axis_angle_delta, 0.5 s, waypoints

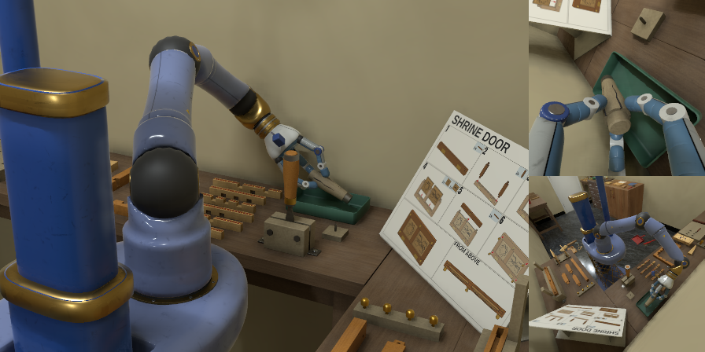R 625 -1 72, 3 -78 -62, -2 62 -78, 26, tips 0 -22 146, 16 10 146, -19 11 146. Base. Camera -808 -655 723, 81 45 -38, 49 -87 1

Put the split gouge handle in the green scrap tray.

position: 0.0 0.2 -0.9; rotation: 1.00 0.08 0.04 0.7; gripper: 1.0; thumb: 0.0 1.7 -0.7; index: -2.0 -1.0 -1.1; middle: 2.1 -1.4 -1.2
base: 0.0 0.0 0.0
